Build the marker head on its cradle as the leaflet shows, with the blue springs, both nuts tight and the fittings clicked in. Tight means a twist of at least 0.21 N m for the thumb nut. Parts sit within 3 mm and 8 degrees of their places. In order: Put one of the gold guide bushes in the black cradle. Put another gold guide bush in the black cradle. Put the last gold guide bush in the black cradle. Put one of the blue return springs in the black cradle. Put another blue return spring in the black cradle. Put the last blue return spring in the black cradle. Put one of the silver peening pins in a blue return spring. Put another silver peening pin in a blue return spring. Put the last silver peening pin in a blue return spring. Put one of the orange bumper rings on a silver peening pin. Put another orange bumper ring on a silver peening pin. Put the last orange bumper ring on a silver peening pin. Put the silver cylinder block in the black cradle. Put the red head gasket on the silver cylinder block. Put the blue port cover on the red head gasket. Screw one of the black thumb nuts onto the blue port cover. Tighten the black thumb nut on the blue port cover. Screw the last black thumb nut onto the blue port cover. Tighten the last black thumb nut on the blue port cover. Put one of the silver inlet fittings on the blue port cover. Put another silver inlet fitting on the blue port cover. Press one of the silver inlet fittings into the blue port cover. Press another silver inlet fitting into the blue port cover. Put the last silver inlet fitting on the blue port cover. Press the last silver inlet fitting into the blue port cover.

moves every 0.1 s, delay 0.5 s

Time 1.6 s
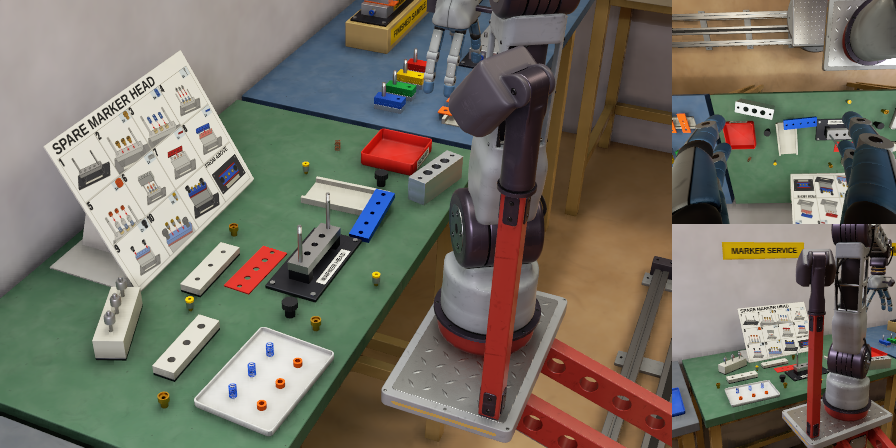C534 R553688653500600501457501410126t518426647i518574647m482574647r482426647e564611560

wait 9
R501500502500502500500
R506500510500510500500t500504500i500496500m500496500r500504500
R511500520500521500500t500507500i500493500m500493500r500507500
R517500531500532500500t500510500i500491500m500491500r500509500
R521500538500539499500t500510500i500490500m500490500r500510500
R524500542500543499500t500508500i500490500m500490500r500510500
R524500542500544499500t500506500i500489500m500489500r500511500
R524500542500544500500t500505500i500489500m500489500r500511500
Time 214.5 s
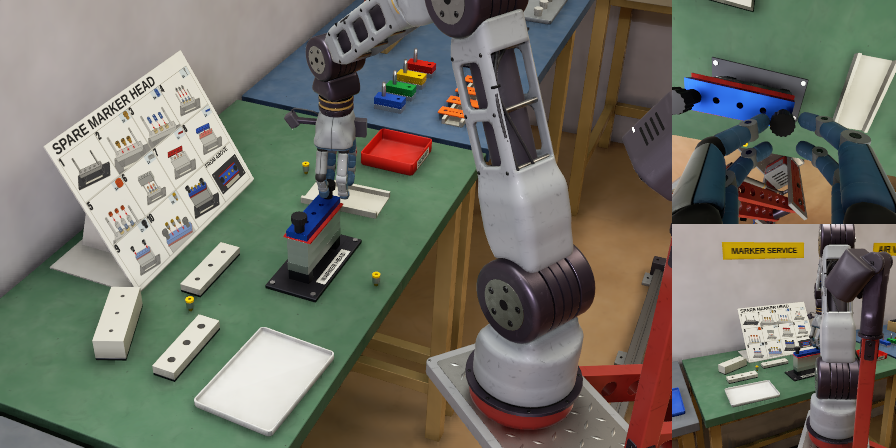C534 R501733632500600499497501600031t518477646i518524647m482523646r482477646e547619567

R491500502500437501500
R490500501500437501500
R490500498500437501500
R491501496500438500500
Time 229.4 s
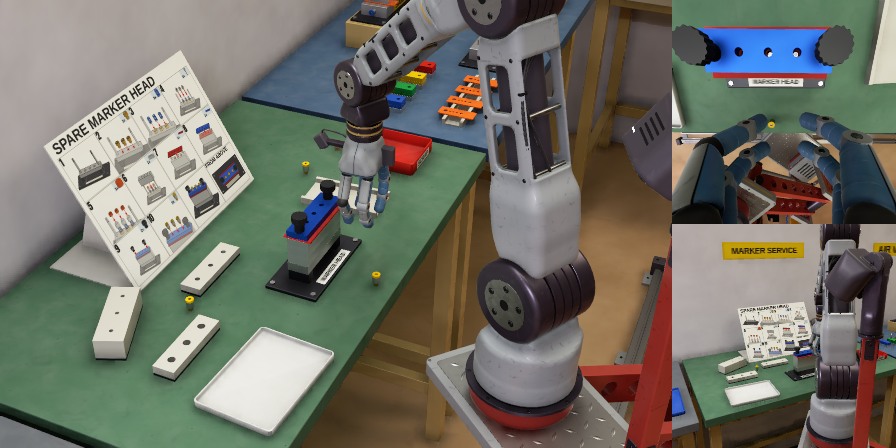C534 R515737611500600500525500597034t518475647i518525646m482524646r482475646e557613552

R501519499
R500512500
R500505500
R500502500
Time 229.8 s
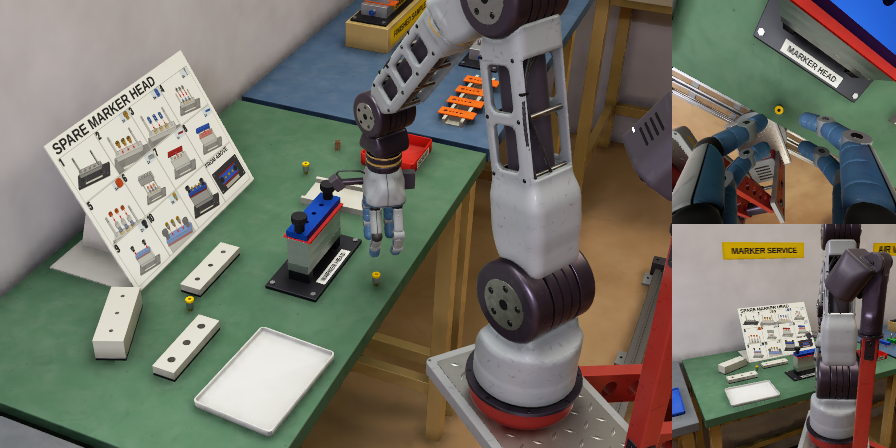C534 R521749604500600500483500599034t518475647i518525646m482524646r482475646e556614555

hold
hold
R500501500
R501507499t500504500i500497500m500497500r500503500
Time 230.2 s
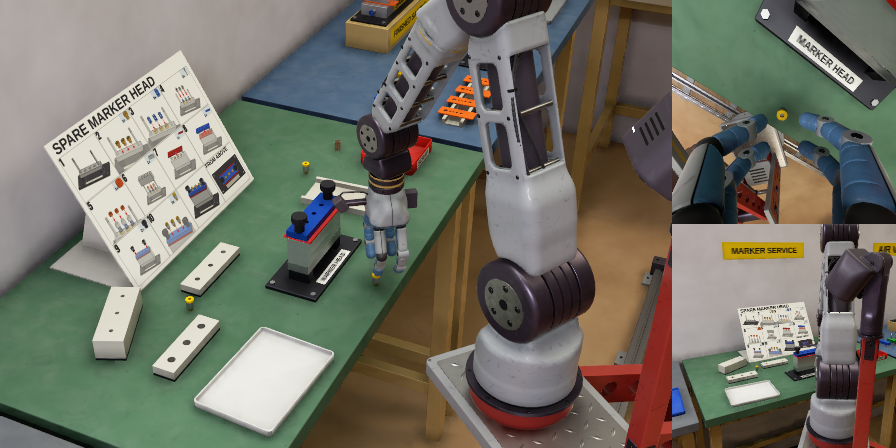C534 R522755604500600500482500598034t518475647i518525646m482524646r482475646e553615559

R502514499500499500500t500503499i500496499m500496499r500504499
R502517499t500510497i500485496m500485496r500515496
R501515499t500502500i500499500m500499500r500501500
R500509499t500503499i500496499m500496499r500504499
Rt500497502i500505502m500506502r500495502
hold
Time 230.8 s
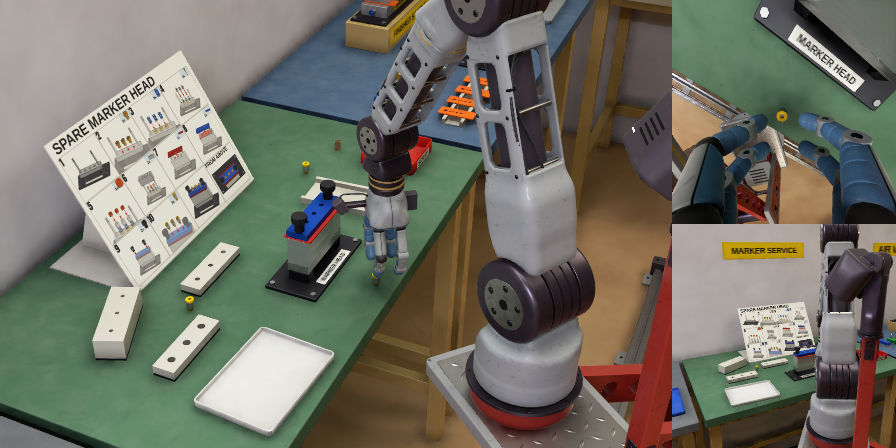C534 R522757604500600500482500598031t518477647i518524646m482523646r482476646e552616561

hold
Rt500501500i500500501m500499501r500500501
Rt500505499i500496500m500496500r500504500
Rt500505500i500495500m500495500
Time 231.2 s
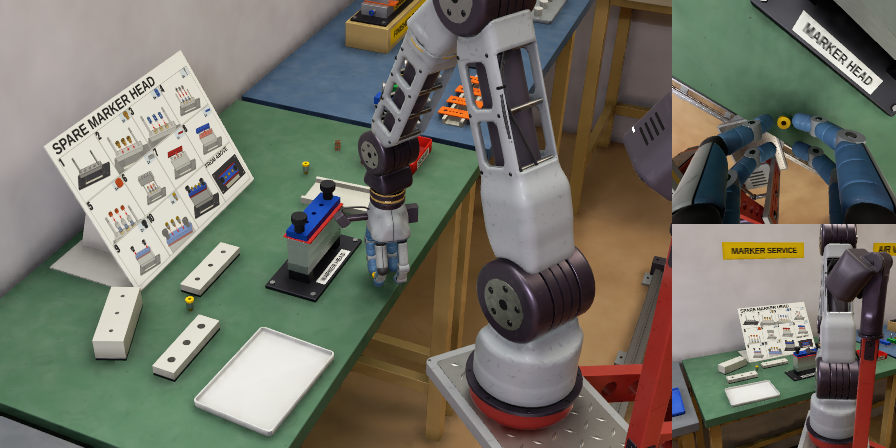C534 R522762604500600500482500598020t518482645i518517645m482517645r482483645e549617564

Rt500505500i500495500m500495500r500505500
Rt500504500i500495500m500495500r500504500
Rt500505500i500495500m500495500r500504500
Rt500505500i500495500m500495500r500505500
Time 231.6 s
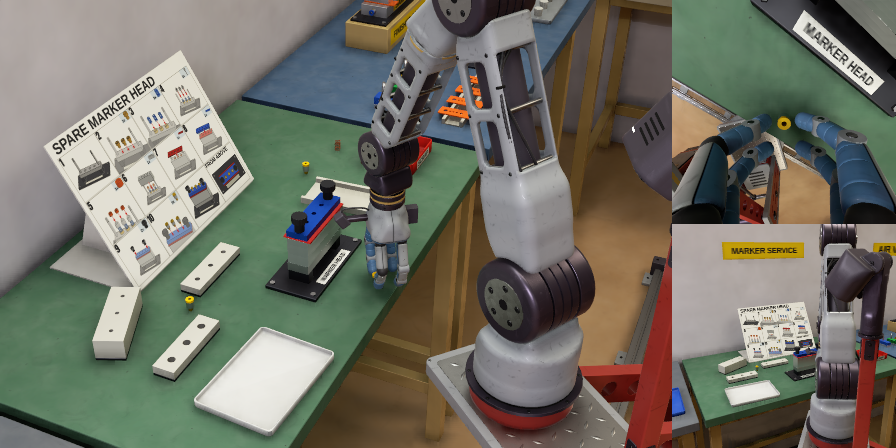C534 R522762604500600500482500598022t518481646i518519647m482519647r482481647e549617564

Rt500499500i500500499m500495500
Ri500500499m500495500r500505500
Rm500495500r500505500
Rm500495500r500505500
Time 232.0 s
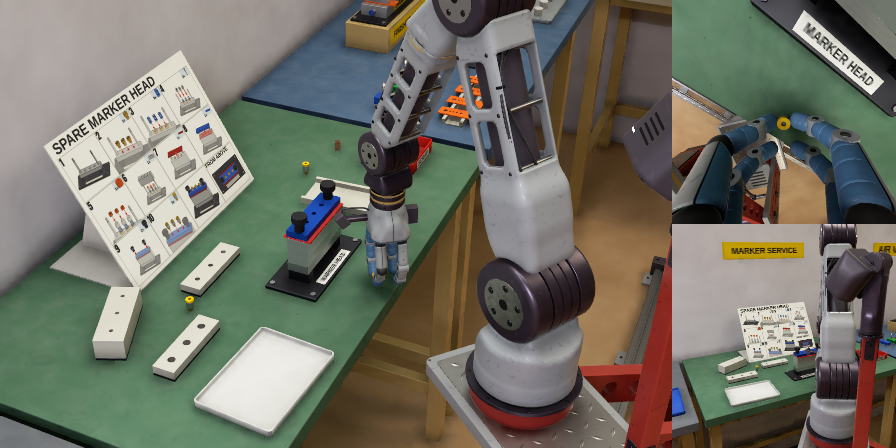C534 R522762604500600500482500598012t518487647i518514647m482513647r482486646e549617564

Rt500501500i500499500m500499500r500501500
Rt500506498i500493498m500493497r500506497
Rt500510496i500487495m500488493r500512494
R500499501t500511496i500484494m500485492r500514493
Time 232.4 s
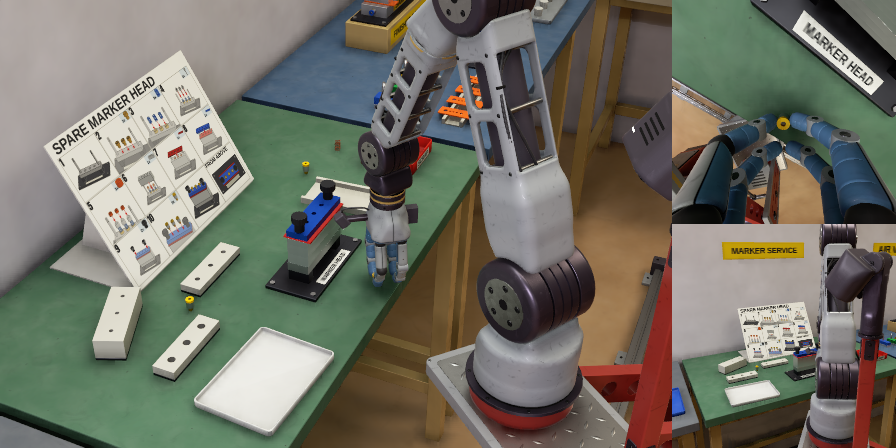C534 R522762604500600500482500598013t518485647i518514647m482508647r482491647e549617564

R500492501i500485494
R499483501500499500500
R494473502500496500500
R486468505500490500500
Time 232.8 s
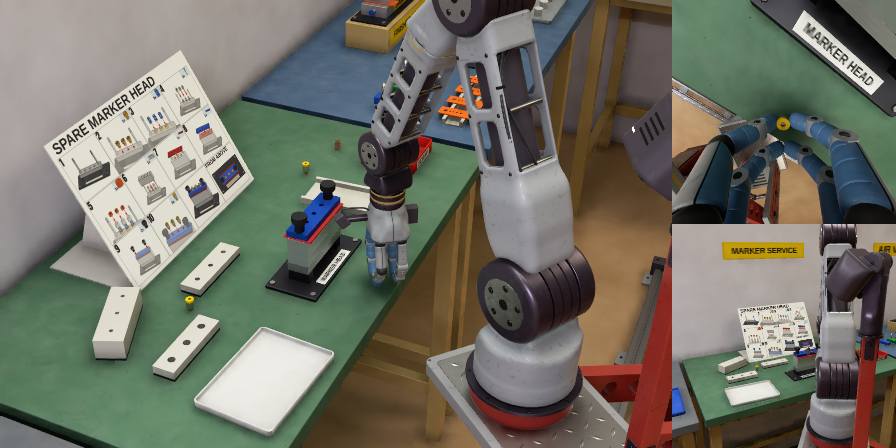C534 R522762604500600500482500598009t518487646i518513646m482505646r482493646e549617564

R477465508499481500500
R469465511499474500500
R465466513500471500500
R464467514500470500500
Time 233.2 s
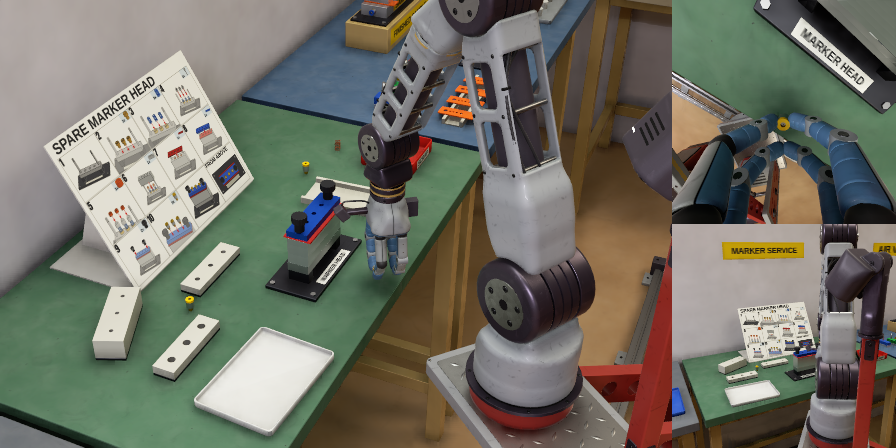C534 R521755604500600501479499598008t518488646i518512646m482505646r482494646e552615559

R463467514499470500500
R463468514499471500500
R464474513500471500500
R467483512500472501500
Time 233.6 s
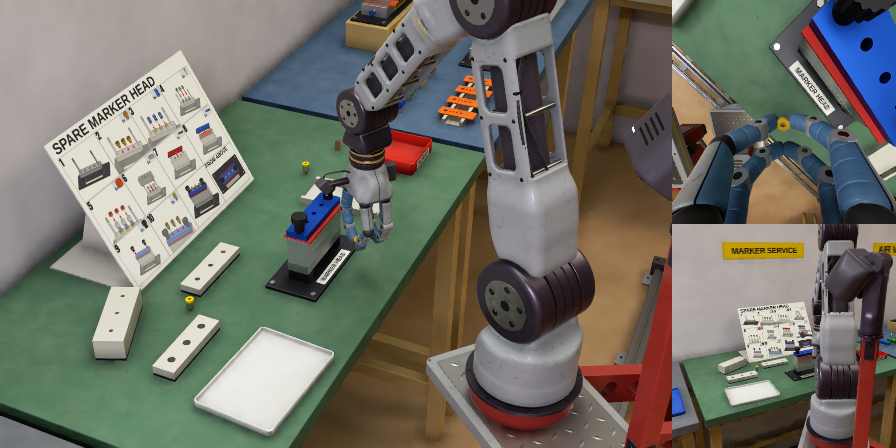C534 R510741608500600500449500586008t518488646i518512646m482505646r482494646e554614554

R479499508500482501500
R492511504
R499514500500499500500
R499508500
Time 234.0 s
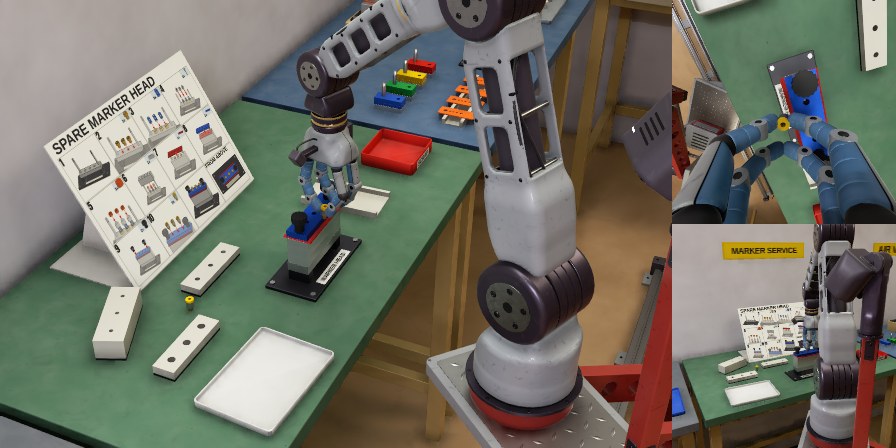C534 R495728614500600500418500557008t518488646i518512646m482505646r482494646e549615556

R500503500
hold
hold
hold
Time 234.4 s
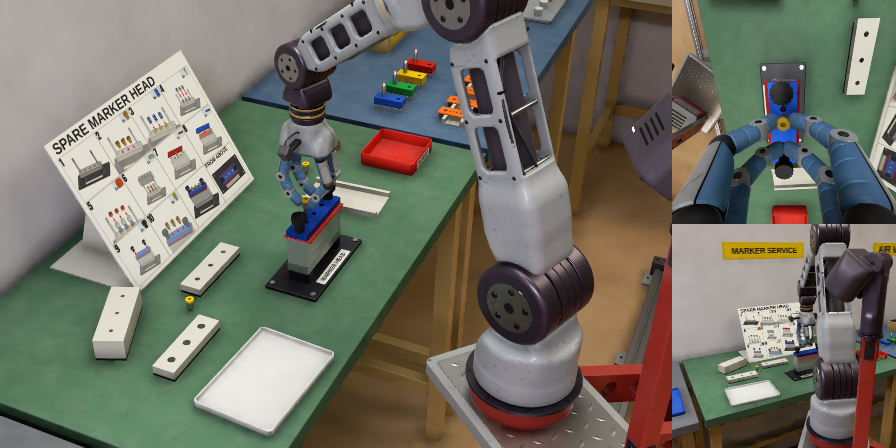C534 R489730616500600500410500543008t518488646i518512646m482505646r482494646e545617559

R500505499
R500510498
R500510498
R500506499
R500504500
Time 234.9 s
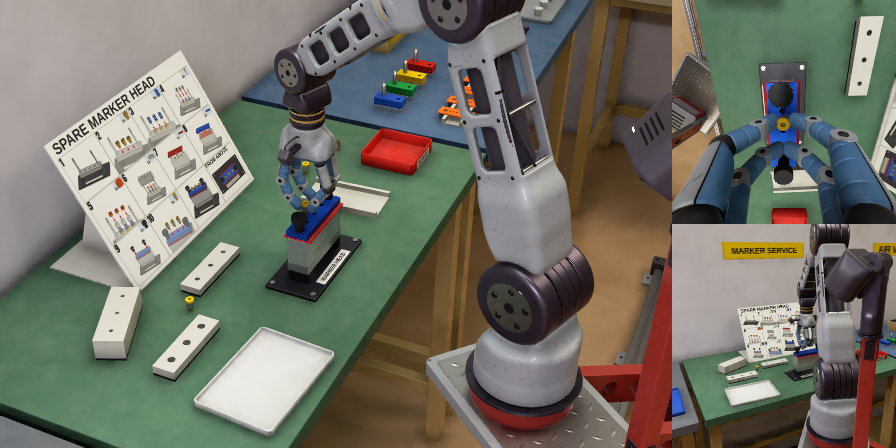C534 R489731616500600500410500543008t518488646i518512646m482505646r482494646e545617559

R500503500
R500503500
R499503500
hold
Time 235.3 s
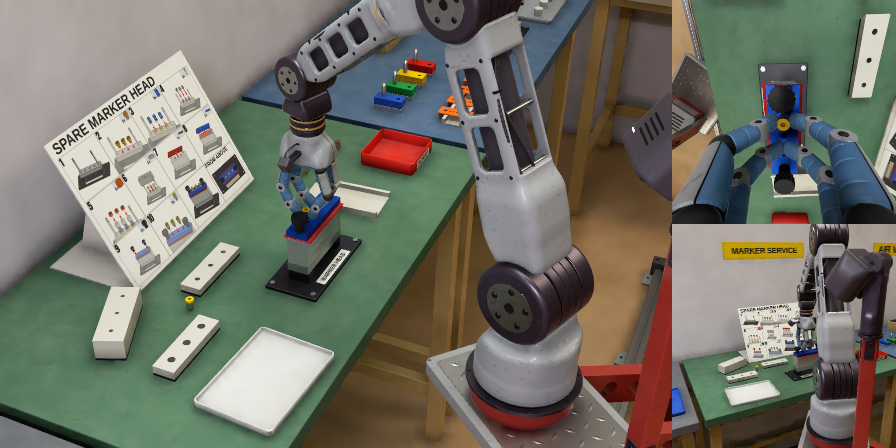C534 R489734616500600500410500543008t518488646i518512646m482505646r482494646e544618560

R500501500
hold
hold
R500500500500502500500t500508497i500490496m500490495r500510495
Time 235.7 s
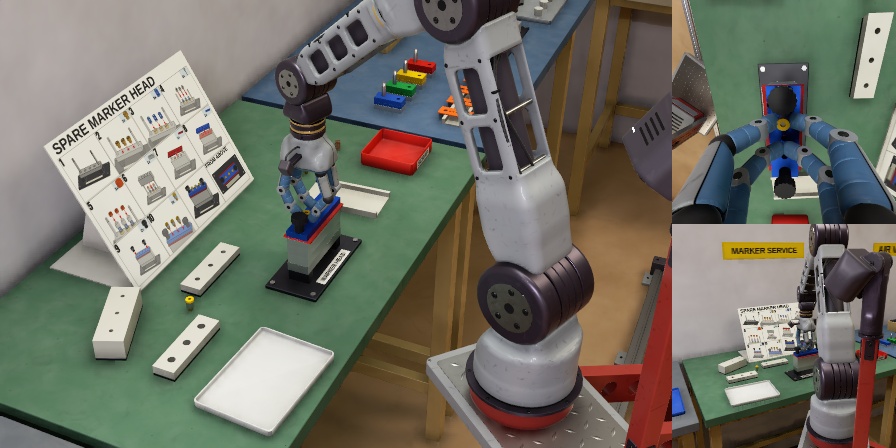C534 R489735616500600500410500543008t518488646i518512646m482505646r482494646e543618561

R500500500500503500500t500503499i500496499m500496499r500504499
R500500500500501500500t500499500i500501500m500501500r500499500
R499500500500498500500
R499500500500496500500t500499500r500499500
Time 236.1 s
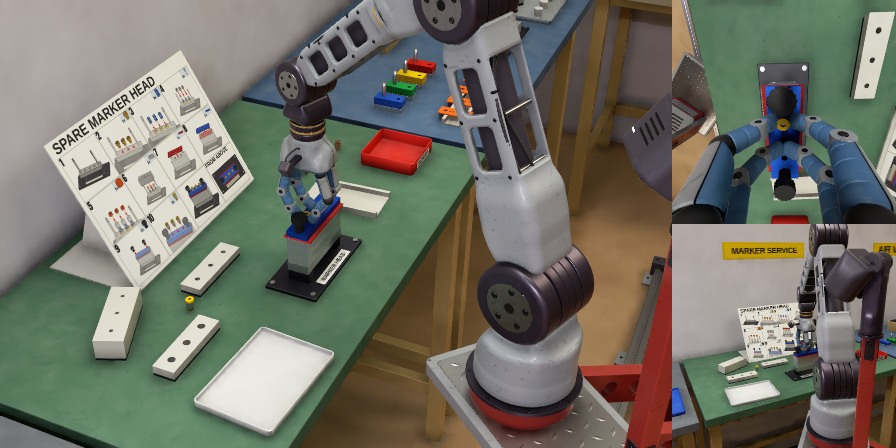C534 R489736616500600500410500543008t518488646i518512646m482505646r482494646e543618561

R500499500500496500500t500499500i500501500m500501500
R500492500500499500500t500497500i500503500m500503500r500497500
R500481500500502500500t500494500i500506500m500508500r500492500
R498468499500503500500t500496500m500510500r500491500
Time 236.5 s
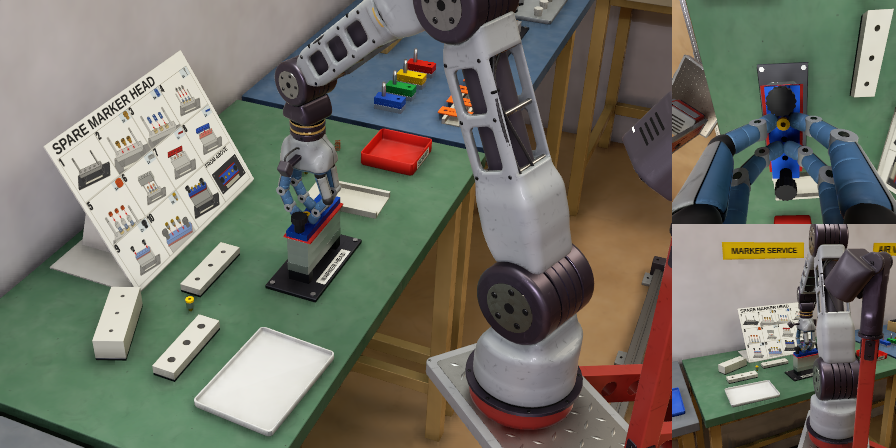C534 R489736616500600500410500544012t518486647i518514647m482507646r482492646e543618561

R493462496500504500500i500503500m500509500
R477477486500514500500t500501500i500499500r500496500
R461498476500526500500i500499500
R451516470500532499500
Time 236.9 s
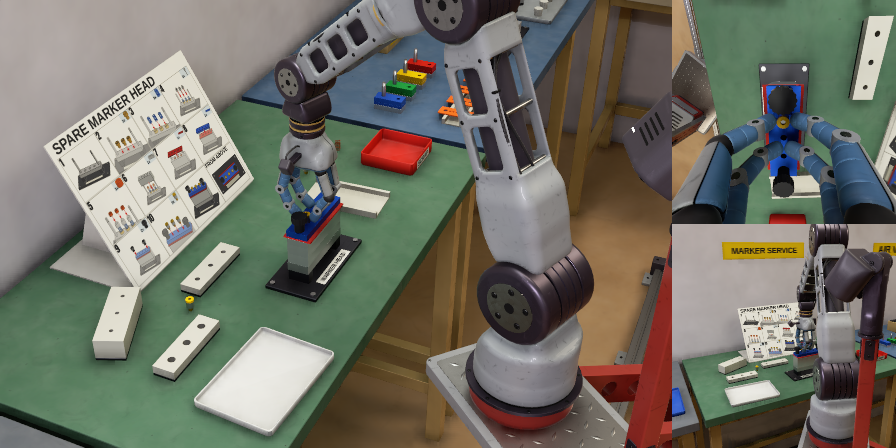C534 R489732616500600500409500542018t518482647i518516647m482510646r482489646e545617559

R450522469500533500500
R450526469500533500500
R450525469500533501500
R450526469500533501500
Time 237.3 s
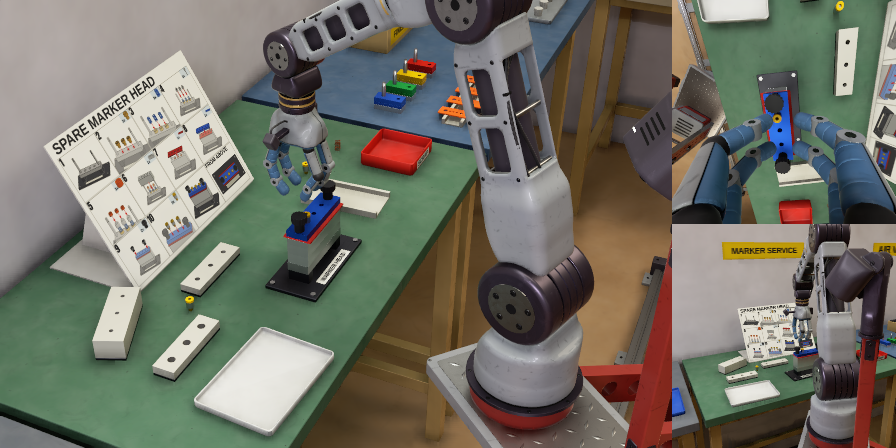C534 R480723610500600500419500559021t518481647i518518647m482518646r482482646e544616556

R452527470500531501500
R461535476500525500500
R473541483500517501500
R487537491500509501500
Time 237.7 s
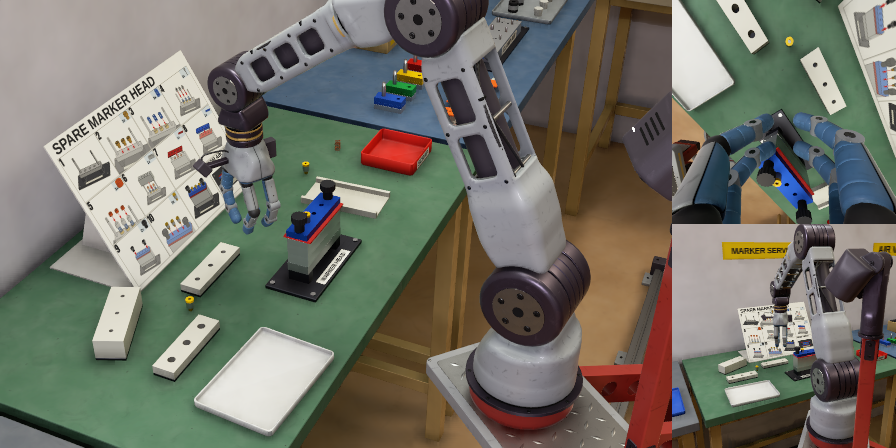C534 R459733598501600500455500589021t518482647i518518647m482518646r482482646e529622557

R496526497
R500516500
R500509501
hold
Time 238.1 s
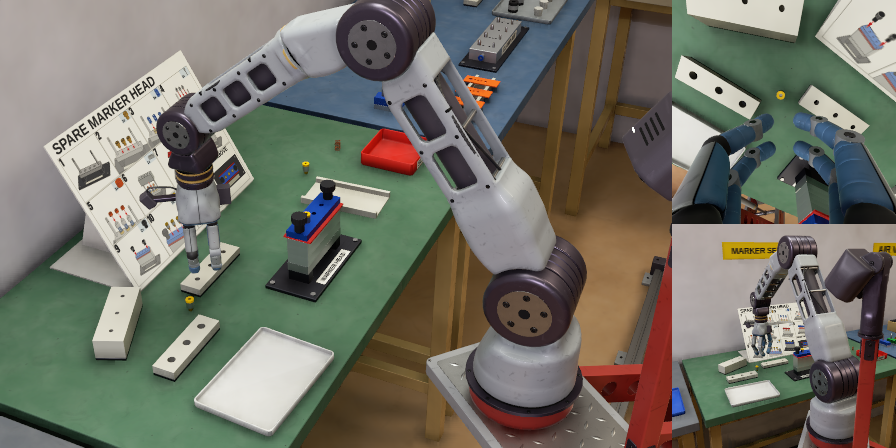C534 R443747587501600500489500599021t518482647i518518647m482518646r482482646e514630557

hold
hold
hold
R501508500
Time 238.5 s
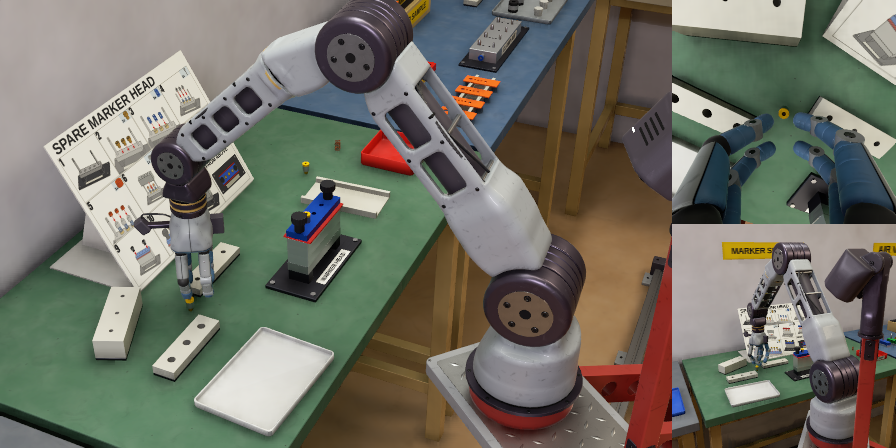C534 R442755587500600500492500600021t518482647i518518647m482518646r482482646e510633558

R501515499
R500518499
R500515500
R500509500
hold
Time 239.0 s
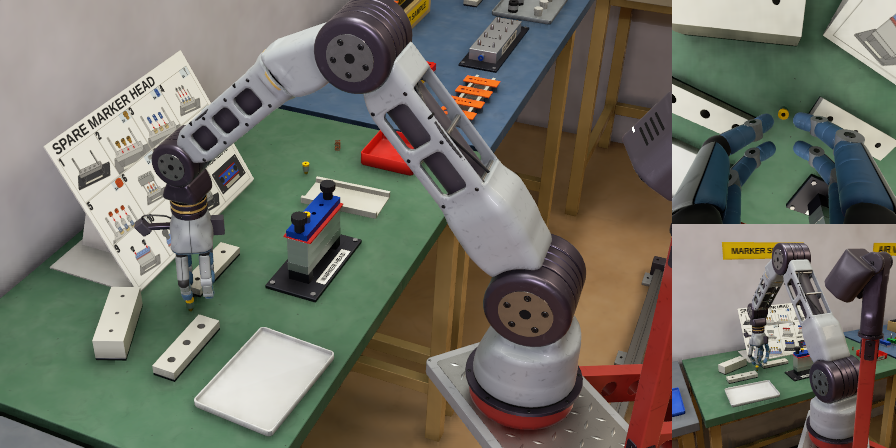C534 R442756587500600500492500600021t518482647i518518647m482518646r482482646e510634558

R500500500
hold
hold
hold
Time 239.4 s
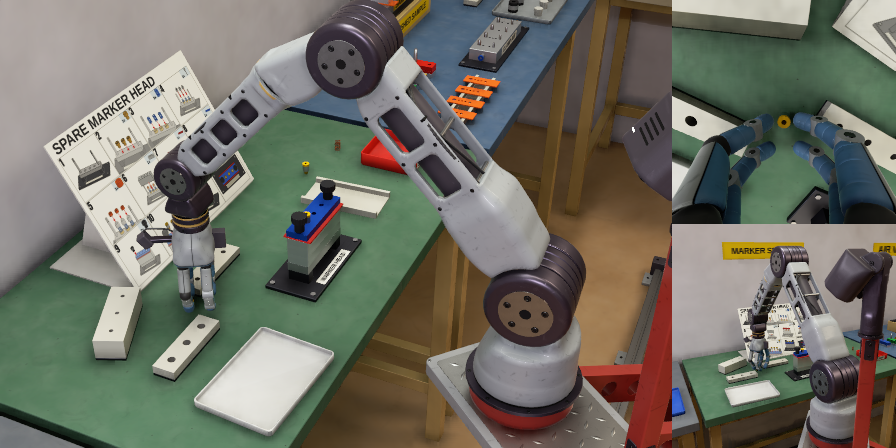C534 R442762587500600500492500600021t518482647i518518647m482518646r482482646e507636559

Rt500504500i500497500m500497500r500503500
Rt500506500i500495500m500496500r500504500
Rt500506500i500495500m500496500r500504500
Rt501506500i500495500m500496500r500504500
Rt501501500i500499500m500496501r500504501
Rm500496500r500504500
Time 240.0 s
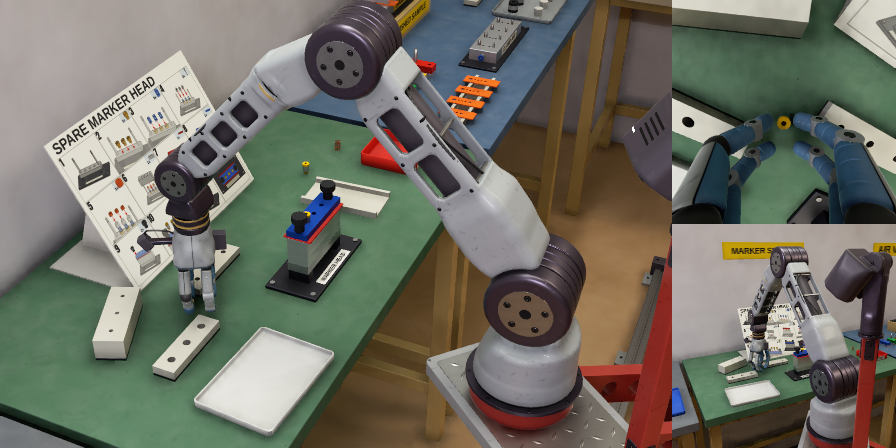C534 R442762587500600500492500600020t518482647i518518647m482518646r482482646e507636559

Rt500500499m500495500r500505500
Rm500494500r500506500
Rm500495500r500505500
Rm500497500r500502500
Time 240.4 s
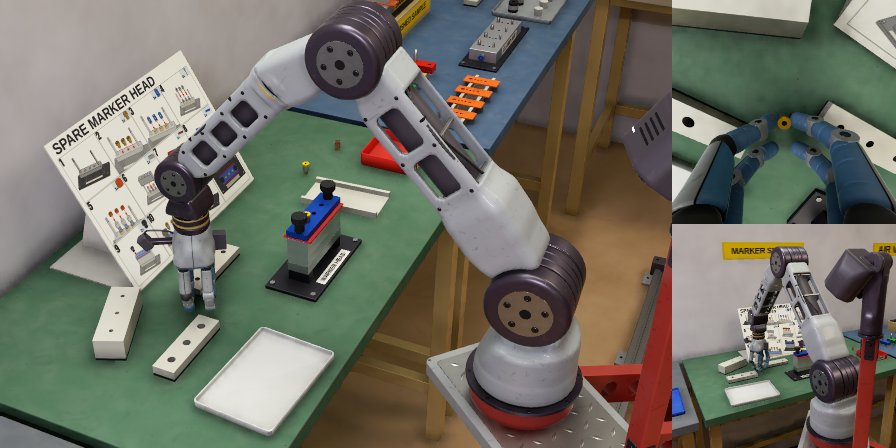C534 R442762587500600500492500600011t518488647i518515647m482514646r482487646e507636559

Rt500505498i500492497m500495497r500505497
Rt500509496i500487495m500490494r500510494
Rt500511495i500484493m500486492r500514492
Ri500485494m500487494
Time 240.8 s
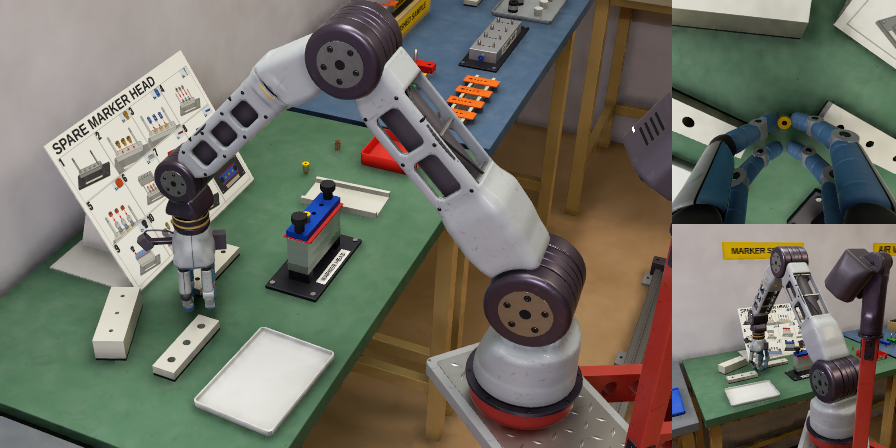C534 R442762587500600500492500600012t519487647i518515647m482508647r482492647e507636559

R500495500r500512494
R500486500
R504477503500504500500
R510471507500511500500
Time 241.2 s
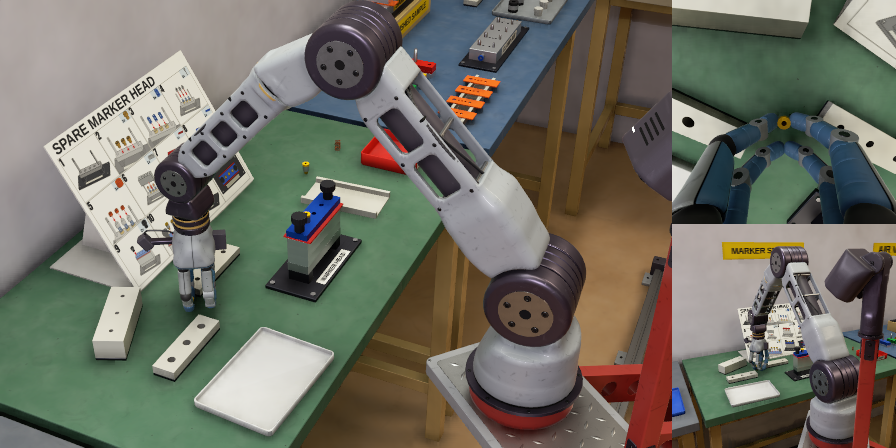C534 R442762587500600500492500600009t519488646i518513646m482506646r482494646e507636559

R519469513500522500500
R527469519501533500500
R533471523501541499500
R534471525500543499500
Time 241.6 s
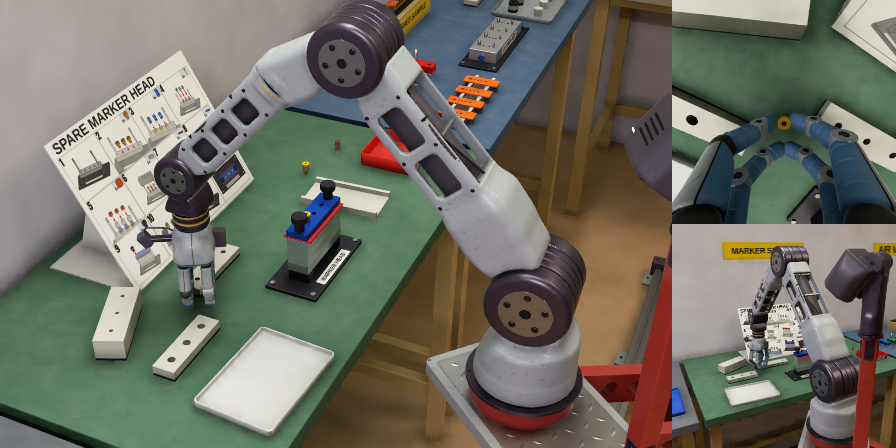C534 R442758587500600500492500600008t519488646i518513646m482506646r482495645e510634558

R535472525500544499500
R536471526500544500500
R536472525500543500500
R536472525501543499500
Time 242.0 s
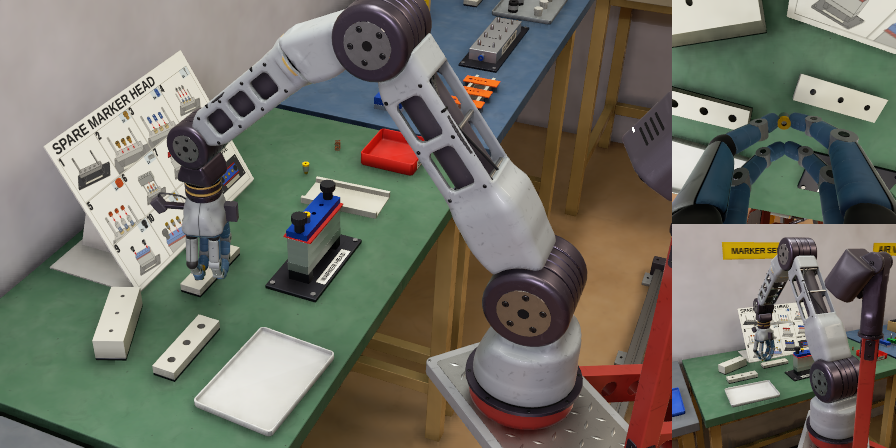C534 R451746593499600500529500596008t519488646i518513646m482506646r482495645e521626558

R535472525501544499500
R536472525500544499500
R535474525500544499500
R533477524500543499500
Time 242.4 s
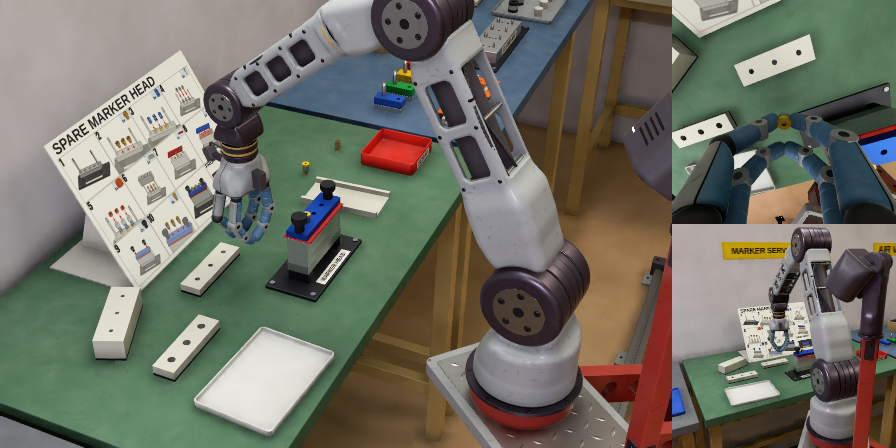C534 R466734603499600500580501560008t519488646i518513646m482506646r482495645e534620558

R528492520501536499500
R520516514501524499500
R511532508500512499500
R504531504
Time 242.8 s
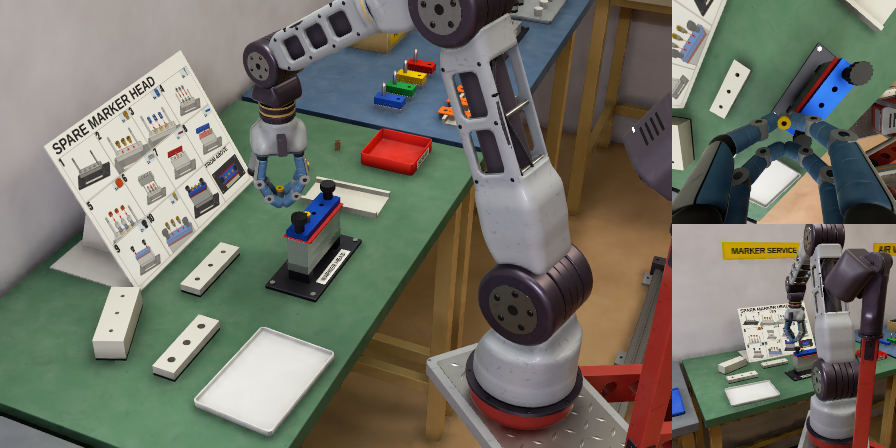C534 R481722614499600500600501502008t519488646i518513646m482506646r482495645e545616557

R501521501
R500512500
R500505500
hold
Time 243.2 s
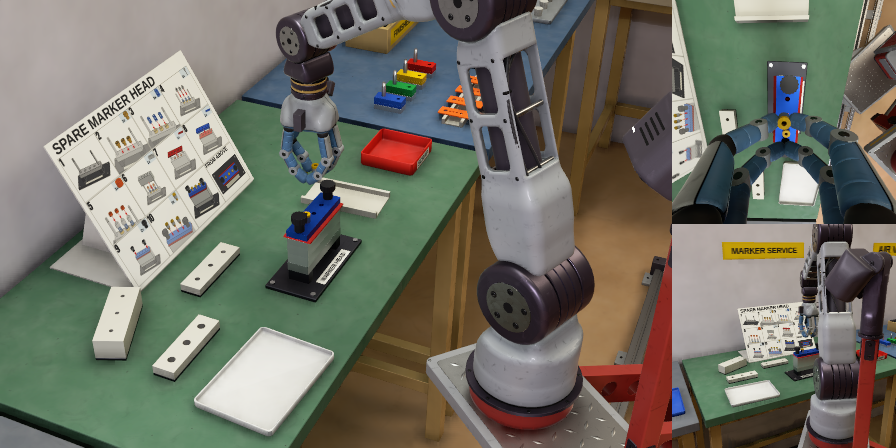C534 R491723621500600500591500458008t519488646i518513646m482506646r482495645e547616559

hold
hold
R500505499
R500509499
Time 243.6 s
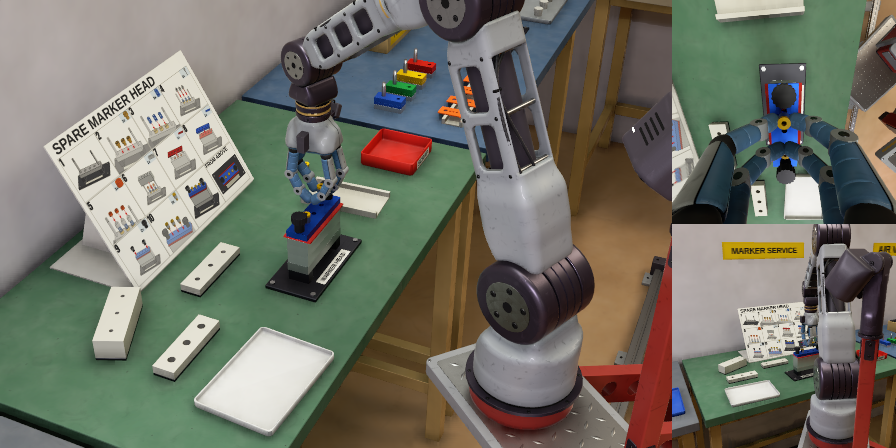C534 R492731621500600500590500457008t519488646i518513646m482506646r482495645e545618562

R500509499
R500506500
R500504500
R500504500
R500503500
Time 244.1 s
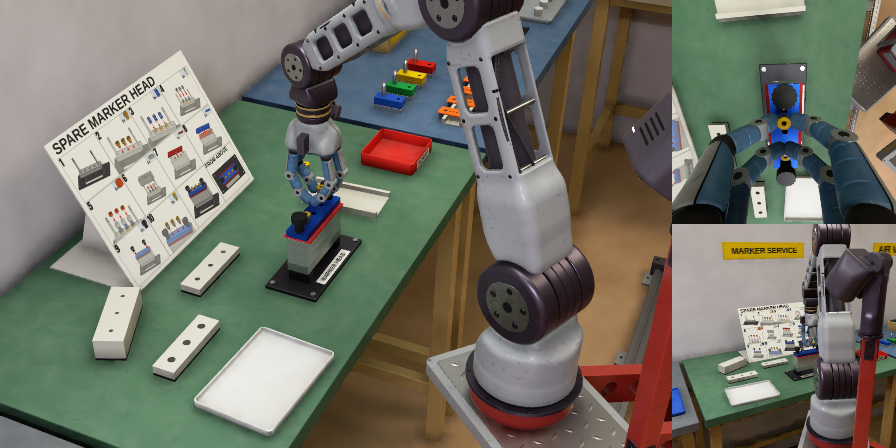C534 R492732621500600500590500457008t519488646i518513646m482506646r482495645e544618562

R500503500
R501502500
hold
R500500500
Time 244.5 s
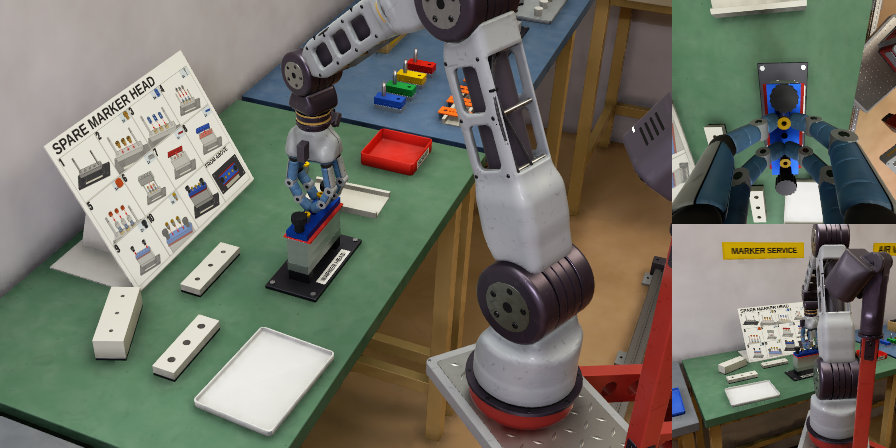C534 R492735621500600500590500457008t519488646i518513646m482506646r482495645e544618563

hold
Rt500510496i500486494m500488494
Rt500505499i500493498m500494498r500506498
Rt500499500i500500501m500500501r500500501
